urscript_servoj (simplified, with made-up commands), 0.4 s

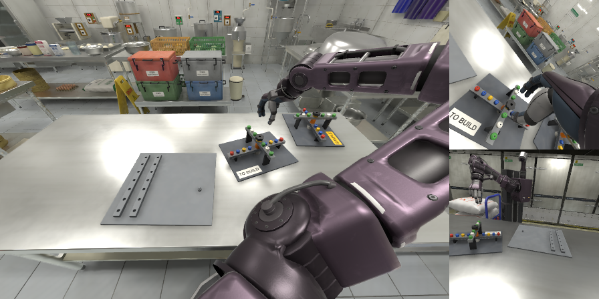R joints 45 136 -57 117 99 -41 30, 268 -519 245, 1 0 -100, 84 -54 0, 39, tips 12 14 104, 20 66 105, 5 65 105, -9 34 55, -18 33 50. Torso joints 610. Base. Head -52 44. Camera 99 -68 535, 44 -56 -70, -79 -61 0
servoj([0.7918, 2.3711, -0.9930, 2.0492, 1.7271, -0.7196, 0.5191])
rq_move(130)
set_thumb([0.012, 0.014, 0.104])
set_index([0.020, 0.066, 0.105])
set_middle([0.005, 0.065, 0.105])
set_ring([-0.009, 0.034, 0.055])
set_little([-0.018, 0.033, 0.050])
set_torso([0.610])
set_base([0.000, 0.000, 0.0000])
set_head([-0.9091, 0.7695])

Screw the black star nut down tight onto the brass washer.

halt
